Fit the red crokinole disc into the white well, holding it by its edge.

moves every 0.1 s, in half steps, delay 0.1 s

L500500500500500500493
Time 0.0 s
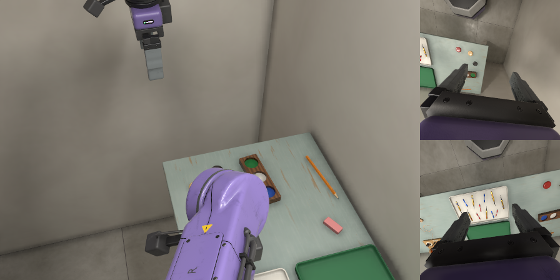C548 R500652317500600500474500596094e476580238 L465626419500600500474500596094e403546368

L505508489
L515524472500500500489
L528546447
L539568428500500500493
L544584417
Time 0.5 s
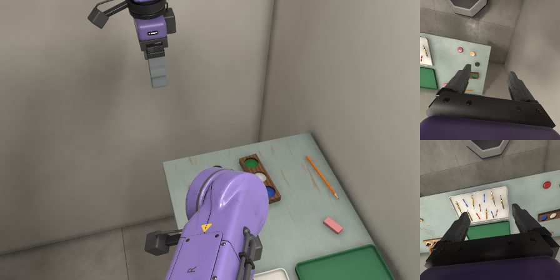C548 R500652317500600500474500596094e476580238 L467630414500600500474500596074e404546367

L546594416500500500494
L544600417
L542604420500500500493
L541606422e553530490
L540610426499500497494e554532507
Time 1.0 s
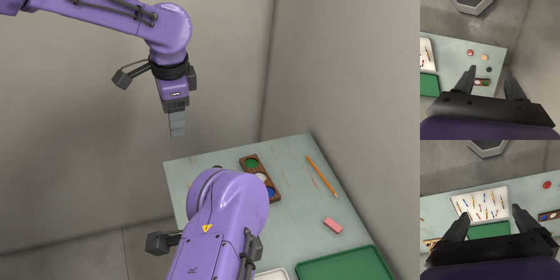C548 R500652317500600500474500596094e476580238 L477652396499600501474499596061e417552360

L538612430e558538509
L535616435499500497493e561544516
L531618442e564552513
L528620447
L523616458
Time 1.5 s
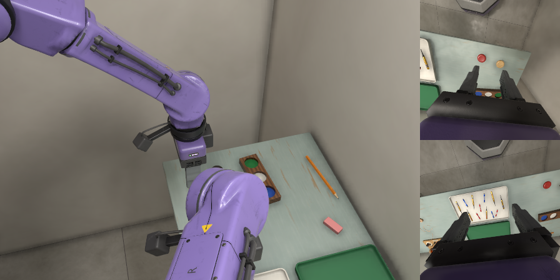C548 R500652317500600500474500596094e476580238 L484674383499600500474500596048e427559362

L517604468
L511584481
L505562491
L502538497
L500518500
